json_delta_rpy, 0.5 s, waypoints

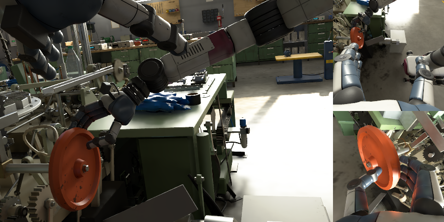R 795 -207 890, 68 50 -53, 73 -46 50, 40, tips 0 -25 143, 23 33 147, 0 33 147, -23 33 147. L 520 171 1119, 0 -84 -54, -100 3 -4, 126, tips 0 76 145, 23 -74 147, 0 -74 147, -23 -74 147. Camera 362 504 1132, 28 -93 -24, -96 -26 -12

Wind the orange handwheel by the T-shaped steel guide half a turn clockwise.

{"right": {"position": {"x": 1.2, "y": -14.3, "z": -14.5}, "rotation": {"roll": 13.3, "pitch": -1.0, "yaw": -2.0}, "thumb": {"thumb_x": 0.0, "thumb_y": -1.0, "thumb_z": -0.2}, "index": {"index_x": 0.0, "index_y": 1.4, "index_z": 0.1}, "middle": {"middle_x": 0.0, "middle_y": 1.4, "middle_z": 0.0}, "ring": {"ring_x": 0.0, "ring_y": 1.3, "ring_z": 0.2}}, "left": {"position": {"x": 0.2, "y": -0.2, "z": 0.0}}}
